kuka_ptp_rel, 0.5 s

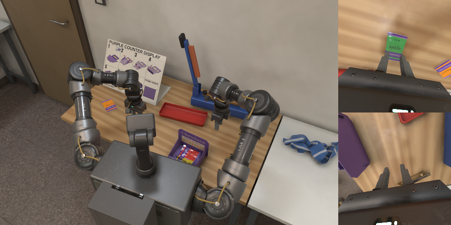R joints 122 12 -123 91 -64 31 86, 560 -138 131, 0 0 -100, 99 -16 0, 31. L joints 120 37 -126 109 -66 17 -31, 508 302 72, 0 0 -100, 15 99 0, 30. Torso joints 608. Base. Camera -423 -307 1244, 63 28 -72, 38 -92 -3

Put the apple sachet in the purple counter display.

R: PTP_REL {A1 0.08, A2 0.08, A3 0.05, A4 0.14, A5 -0.02, A6 -0.01, A7 0.05}
L: PTP_REL {A1 -7.23, A2 0.83, A3 2.21, A4 -0.67, A5 0.32, A6 -5.94, A7 -0.46}
